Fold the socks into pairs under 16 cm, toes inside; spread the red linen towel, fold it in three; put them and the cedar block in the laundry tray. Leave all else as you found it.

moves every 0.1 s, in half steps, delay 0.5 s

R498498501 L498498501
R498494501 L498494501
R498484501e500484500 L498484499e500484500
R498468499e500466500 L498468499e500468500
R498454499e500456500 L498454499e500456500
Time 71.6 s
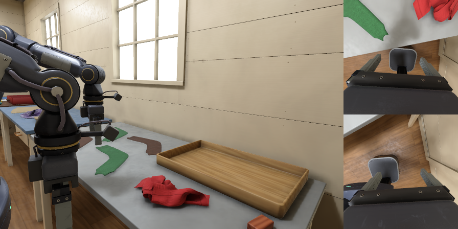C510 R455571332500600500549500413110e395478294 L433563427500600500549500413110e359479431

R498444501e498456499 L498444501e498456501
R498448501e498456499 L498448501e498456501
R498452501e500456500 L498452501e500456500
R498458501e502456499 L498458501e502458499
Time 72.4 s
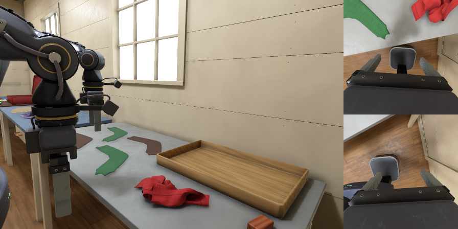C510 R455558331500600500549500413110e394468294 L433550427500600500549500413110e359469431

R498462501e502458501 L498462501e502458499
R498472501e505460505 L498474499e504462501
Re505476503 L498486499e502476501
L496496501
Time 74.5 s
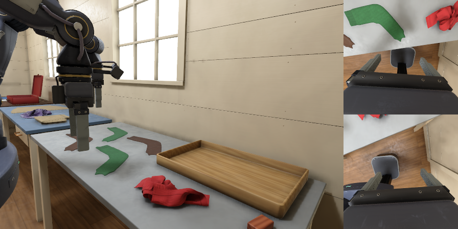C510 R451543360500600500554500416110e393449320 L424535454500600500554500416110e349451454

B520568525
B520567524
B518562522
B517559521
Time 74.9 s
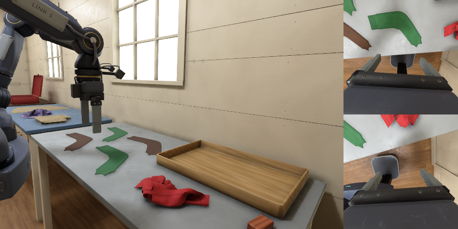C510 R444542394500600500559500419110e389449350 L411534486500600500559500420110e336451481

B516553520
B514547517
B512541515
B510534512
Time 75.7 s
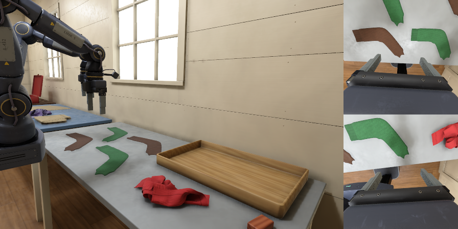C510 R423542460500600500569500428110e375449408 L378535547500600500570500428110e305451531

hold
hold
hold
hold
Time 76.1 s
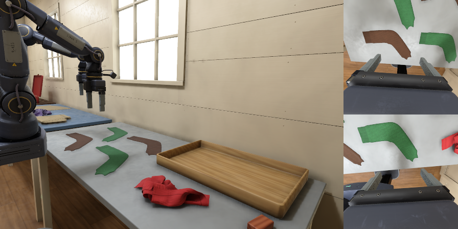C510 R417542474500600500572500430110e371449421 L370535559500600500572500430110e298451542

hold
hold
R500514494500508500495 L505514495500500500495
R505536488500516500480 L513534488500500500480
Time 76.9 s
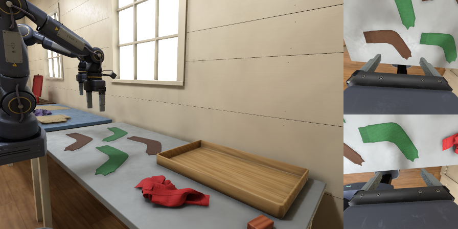C510 R417543474500600500571500430110e370449421 L370535559500600500572500430110e297451542

R523624463499556498500 L550618463
R523622464502556499484 L550618463499500498482
R522614467502554499500 L550616463
R521604469499548498491 L551614465499498498491
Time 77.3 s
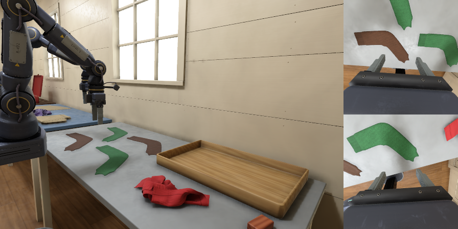C510 R421559470499600500552500414078e376450426 L377550555500600500572500430079e306454543

R517586472499540498500 L551612465
R513570478499532498497 L550612463499498498500
R508544485499522498500 L540588470499498496500
R504526493499514498500 L527564478
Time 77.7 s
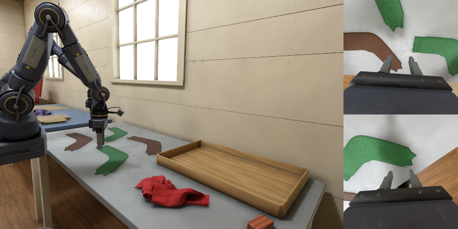C510 R426585462499600500513500401044e394456439 L388576547500600499572499431043e326464543

R501510498 L514532490499498498500
hold
hold
R496498501
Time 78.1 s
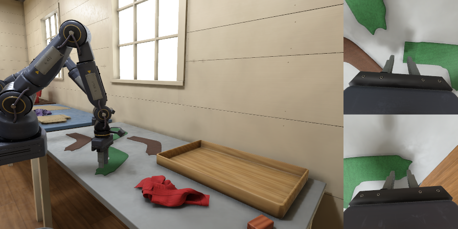C510 R430603457500600500486500401033e410467447 L399599539500600499573499432036e344480540

hold
hold
hold
R496496501 L496496499
hold
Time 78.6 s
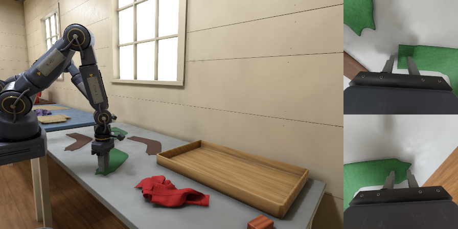C510 R430605456500600500481500402033e413470449 L402605538501600499574498433036e350487538

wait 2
R498500499 L498500501
L498502501
R498504499 L496504501
R496508501 L496506499
R496510501 L496510499
R498508499 L496512499
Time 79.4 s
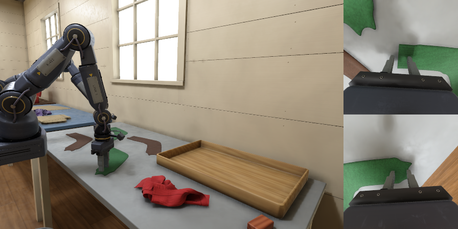C510 R430605456500600500482500402033e413470449 L401605537501600499574498433036e349487538

R498510499 L496512501
R498510499 L498510501
R498510501 L498510501
R498498501 L498498501
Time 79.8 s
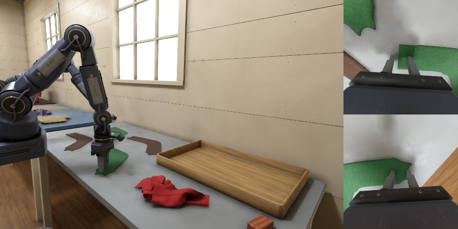C510 R430606456500600500482500402033e414471449 L401606538501600499574498433036e350487538

hold
hold
hold
hold
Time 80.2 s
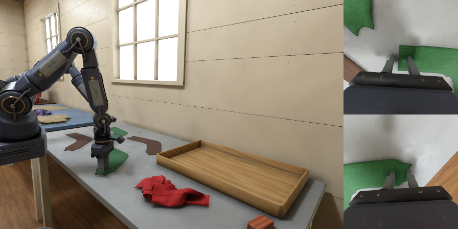C510 R430608456500600500482500402033e415473450 L401608537501600499574498433036e351489538

hold
R498502499 L496502499
R498504501501500502490 L497504497500500500488
R499504504 L501504496
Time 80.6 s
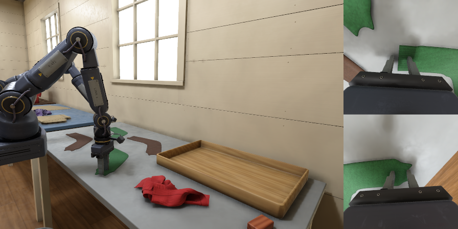C510 R430608456500600500482500402033e415473450 L401608538501600499574498433036e350489538

R500504506500500500490 L502504493500500500476
R501504510 L504504493
R501504510 L504504493501500502490
R500504508498500501490 L504504493501500502494
R499504511500500500490 L504504493500500500495
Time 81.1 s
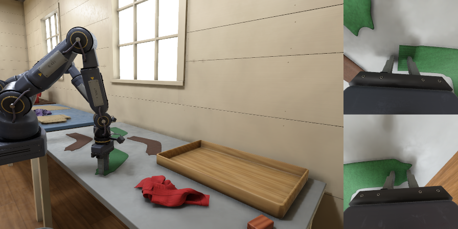C510 R430608456500600500482500402032e415473449 L401609537502600499574498433036e351489538

R498504509500500500494 L504504493
R498504509500500500494 L506504490
R499504504
L499504496501500502490
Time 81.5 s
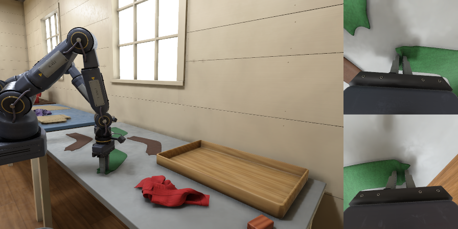C510 R431608458500600501482500402016e416473450 L403608536502600499574498433005e351490537

hold
L498504499500500500500
hold
hold
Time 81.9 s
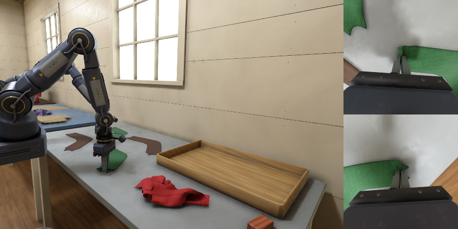C510 R431608460500600500482500402003e415473452 L404608535502600499574498433004e352490536

R498488509 L497488505
R498468517 L499468513
R498432530500502500495 L500432529
R497402540 L501402541
R496386553500500500500 L502386553
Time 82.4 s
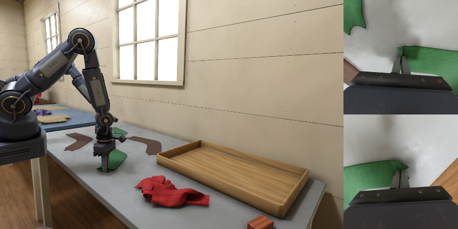C510 R431608460500600500482500402003e415473452 L404608535502600499574498433004e352490536

R498392559 L502392560
R500408575 L506408573500502500500
R501432585498502501500 L507430585
R502456603500504500500 L510456605501502502500
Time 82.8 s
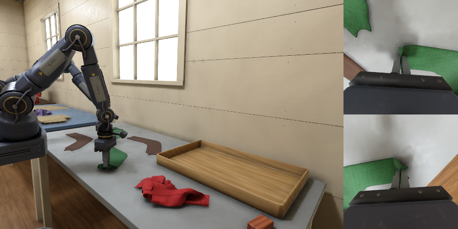C510 R431602463500600500481500402003e411468452 L405602537501600499574498433004e349487537

R501474616500504500500 L512474617501504502500
R499488625500504500500 L512490625502506499500
R499494631500506500500 L512494632502506499500
R500498627 L511498630
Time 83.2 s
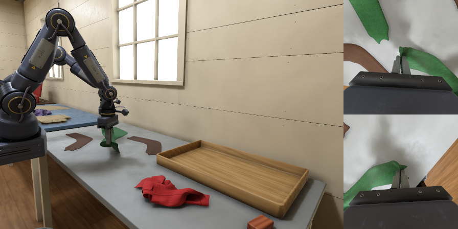C510 R431580476500600500481500402002e396456450 L406580550502600499574498432004e340477543

R499498625502504499500 L512498625502504499500
R501498622502504499500 L513498623510504491500
R500496627502506499500 L512496627518506483500
R501496632500506500500 L512496634526506474500
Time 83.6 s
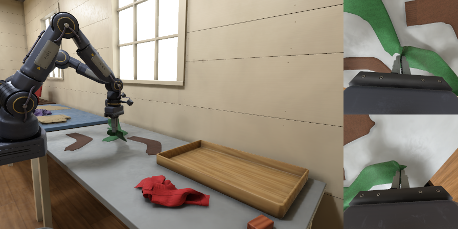C510 R432574499499600500478500402002e394457461 L409573574501600499572499430004e339483553

R501498631 L513498631531504469500
R501498632501504498500 L514496633535504463500
R501496631501506498500 L514494633535504461500
R500498618 L510496620533504462500
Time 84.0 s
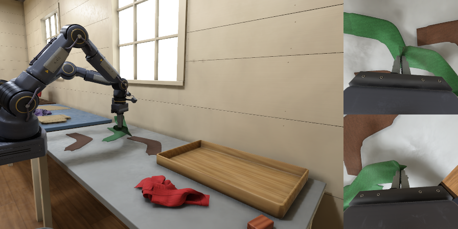C510 R432573526499600500475500403002e395464477 L412573600502600501570499428004e342498562

R497500609502504499500 L507500608532504464500
R485506589502504499500 L493504589523506469500
R462518565 L468516565507508479500
R433534537502502499500 L440530537492510492500
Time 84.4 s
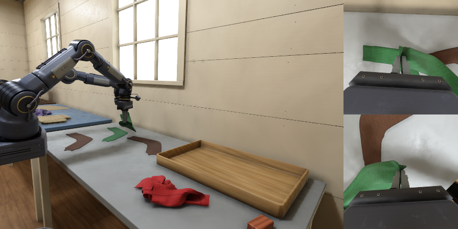C510 R432573554499600499472499404002e395477495 L414573628523595520567500425004e338504570

R411546508 L414546505476512504500
R407556486 L407556486467514509500
R416566482 L416564480467512507500
R431574484 L433568481471510502500
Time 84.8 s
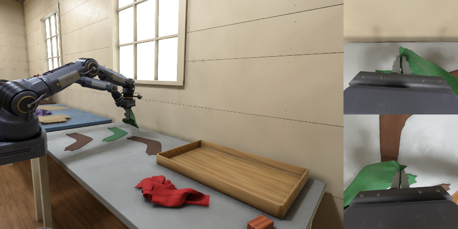C510 R431574577499600499469499405002e394496510 L415574652545581537564499423004e332509578

R449576487 L448570485481510497500
R460568490 L459562488486508494500
R468556490 L468552490490506492500
R475544490 L475538492492504494500
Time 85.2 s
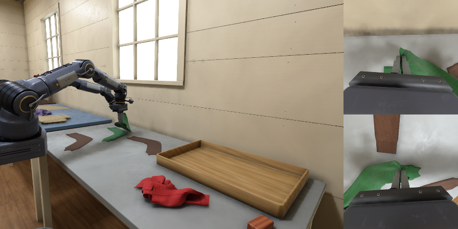C510 R415583581500600500468500405002e386495513 L400583656548585522558488419004e320512586

R486528494 L485524492496502495500
R492514494500500500526 L491510496499502496525
R495502489e508500498 L490502503
R496496487 L493496504502500499500
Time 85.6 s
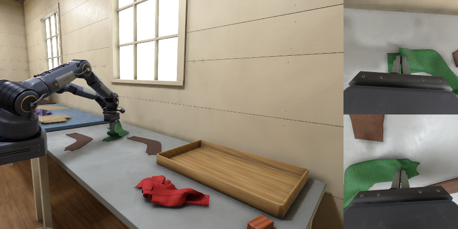C510 R403599578500600500468500405002e381496516 L388597653550586504552474418004e313521592

L496496499502500499500
hold
hold
R499498498
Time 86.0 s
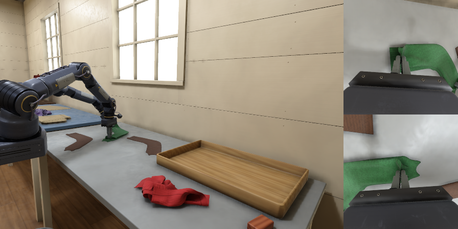C510 R399606577500600500468500405002e380499518 L384604653554584500549469418004e309526593

hold
hold
hold
hold
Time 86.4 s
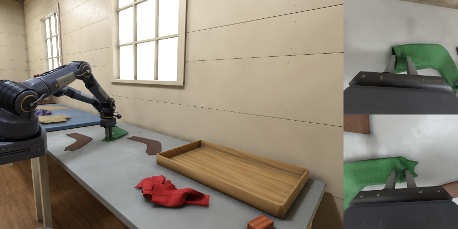C510 R399605576500600500468500405028e381498517 L383603654554584501548470418029e308526594

R503498495 L500496494
hold
L500496494
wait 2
R498490492 L496490501
R496482485 L493482504
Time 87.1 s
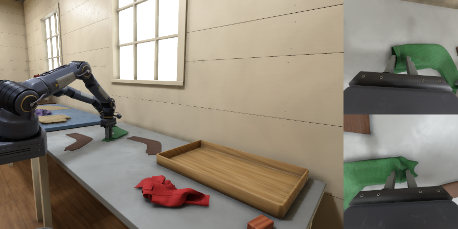C510 R399605576500600500468500405028e381497517 L383603653554584500548469418029e308525594

R491464475 L486470510501500498500
R484452465 L479460508500500500500
R464442446500496500500 L460450484486498518500
R444442426500494500503 L442448454474496540500
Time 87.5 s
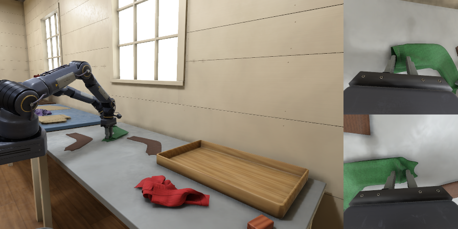C510 R399605576500600500468500405028e381497517 L383603653554584500548470418029e308525594

R427460408500488500503 L424464428468492557500
R420486400500484500500 L415486418470490558503
R425500409498484501500 L421496424483490542500
R437500424498488501500 L432498436498492523500
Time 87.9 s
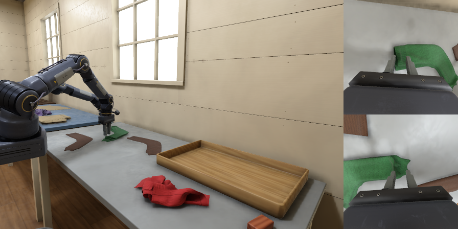C510 R397598570500600500468500405028e380489513 L380597655553585500549469418029e306522594

R443500431498490501500 L436498441506494513504
R439508423500488500500 L430498434509494510500e454416477
R433522415501484502500 L419498423511492511500
R436538420501482502500 L407498412512492513500
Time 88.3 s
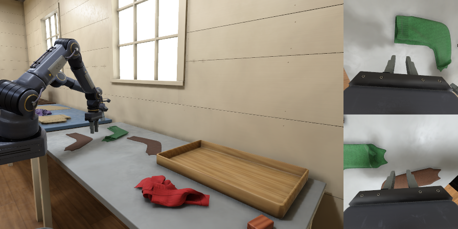C510 R381591552500600501477501403031e373472503 L365591642521596483564474428029e309510591

R455550444500484500500 L407498410512492513503
R474542468 L409512411510490514500
R490518486 L416528420507488511500
R499502496 L434542435504488507500
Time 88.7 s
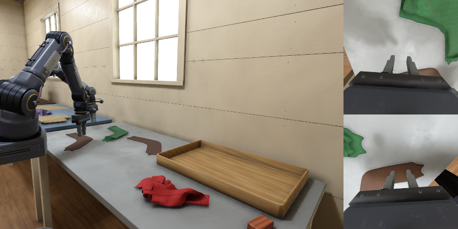C510 R369593536500600500486500401031e367466498 L350591629512599489570484430033e301492587

L454548455501488504500
L476536473
hold
L499500496
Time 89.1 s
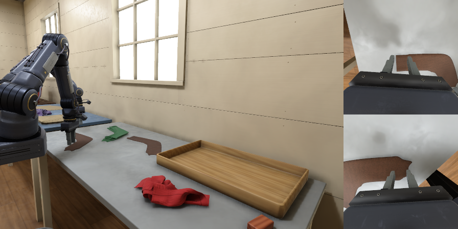C510 R360601526500600500495500400031e361468502 L331593611504600498575496435036e294475578

hold
hold
hold
L499498498500498500500
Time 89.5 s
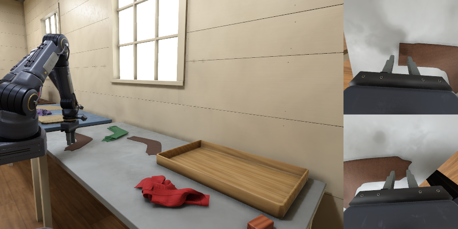C510 R360601526500600500494500400031e361468502 L323601603502600499580498440036e295474577

L502500499
hold
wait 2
R499508498 L499506496
R499520496 L501516496
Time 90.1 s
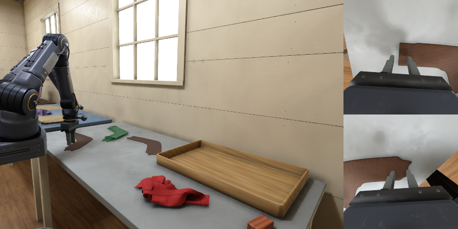C510 R360601526500600500494500400031e361468502 L323601603502600499580498440036e295474577

R499530496 L501528496
R499532496 L501530498
R499526496 L501524496
R499518498500498500491 L501516496502500499488
R501508502 L505506495
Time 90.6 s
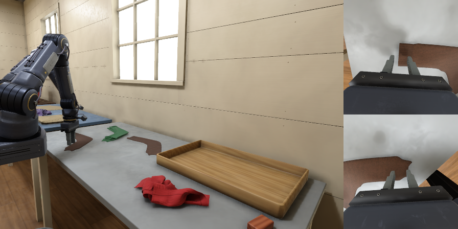C510 R360602526500600500494500400031e361468502 L323602603502600499580498440036e295475577

R501504504500500500490 L508502492500500500476
R500504508 L510502491
R501504510 L506502492501500502493
R500504506498500501490 L508502490501500502494
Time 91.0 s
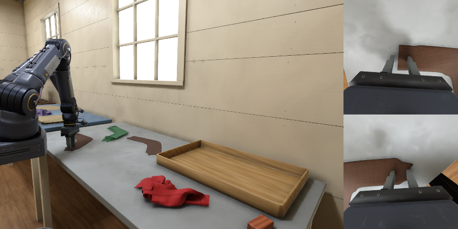C510 R360608526500600500494500400031e361473507 L323608603501600499580498440036e298479580

R500504508500500500490 L508504490
R501504504500500500494 L509504489
R500504506500500500495 L509504489
R501504504
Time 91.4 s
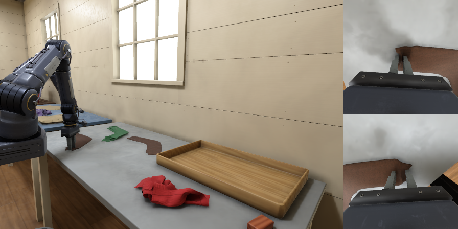C510 R360608527500600501495501400021e361474508 L325608602502600499580498440012e299479580

hold
hold
hold
R508488500 L509488495
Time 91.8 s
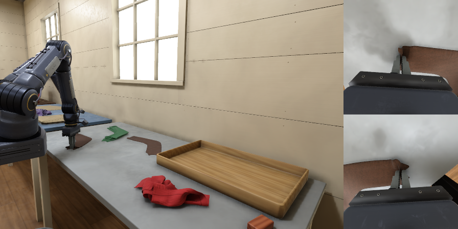C510 R360608529500600500495500400004e361474508 L326608601501600499580499440004e301479579

R518468499 L520468497
R535434499e536454449 L534432497
R549404499 L547402497
R560392500 L557390497
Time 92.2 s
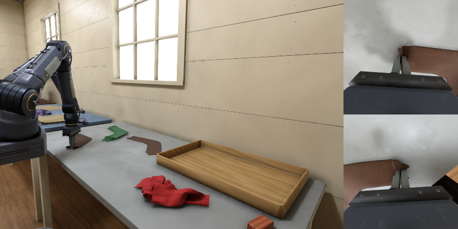C510 R360608530500600500495500400003e361475508 L327608600501600499580499440004e302479579

R570394499 L566394498
R582412502 L579412499
R594432503500498500500 L591432500
R609460503 L604458500500498500500
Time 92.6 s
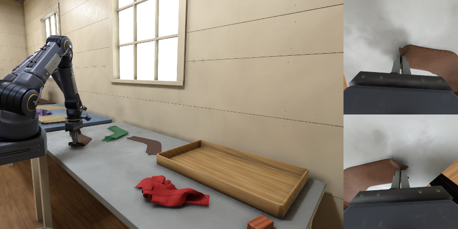C510 R365599531500600500495500400003e365470503 L332599600501600499580499440004e301475575

R619478504500498500500 L615476502
R626490505500498500500 L622490499500498500500
R630496506500496500500 L625496501500498500500
R635498506 L631498499502498499500
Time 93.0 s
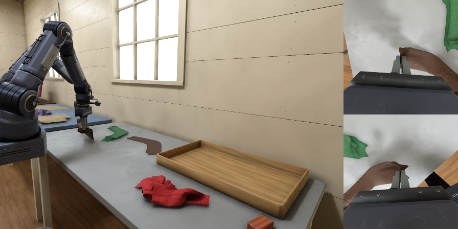C510 R381579531500600500495500400003e374458485 L347579600501600499580499440004e301466567

R630500506499498498500 L627498500502496499500
R626498505499498498500 L623498501
R618498505 L613498504
R622498506502498499500 L616496501509498493500
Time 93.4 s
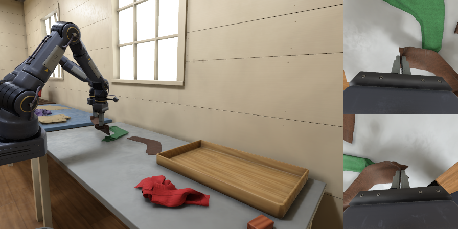C510 R406574532499600500497500400003e385460480 L371575601501600499581499442004e313471566

R628498506502496499500 L623496501519496486500
R630498506 L627496502533496478500
R632498505499498498500 L628498504545498469500
R622498506501498496500 L619496504551498465500
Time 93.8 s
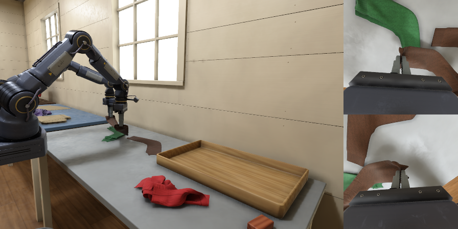C510 R434574534499600500499500400003e397468481 L398575601500600499582500443004e332485565

R605496506502498491500 L603494505551498467500
R599496506503498487500 L595494505553498467500
R603498505502498470500 L597496506561498456500
R611498505501498452500 L605496506570500445500
